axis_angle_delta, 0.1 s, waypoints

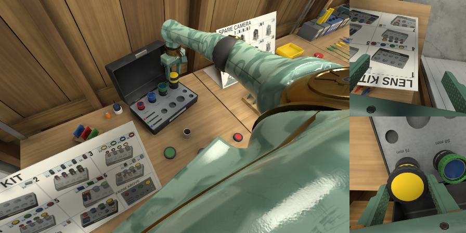R 561 -460 923, 0 -1 -100, -4 100 -1, 58. L 362 268 1127, 0 1 -100, 30 95 1, 110. Base. Head -42 55. Camera 94 -48 1444, 43 -38 -82, -67 -74 0

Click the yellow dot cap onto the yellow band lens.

right position: 0.0 0.0 -1.2; rotation: 1.00 -0.04 -0.05 0.5; gripper: 4.8
left position: 0.0 -0.1 0.0
base: 0.0 0.0 -0.1
head: 0.1 -0.1
